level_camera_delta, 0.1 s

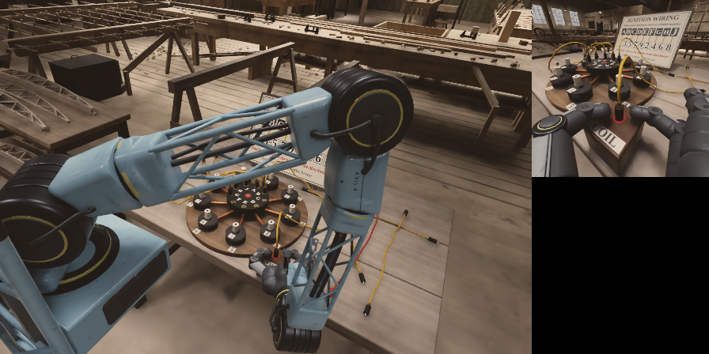R 74 682 622, -10 21 97, 99 4 10, 28, tips 0 -26 158, 30 109 169, 0 25 160, -30 109 169. Base. Camera 1621, 3 56 83, 100 -6 0

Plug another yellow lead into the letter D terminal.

R500502501480499497501t500499500i500514490m500501500r500513490 B500500500
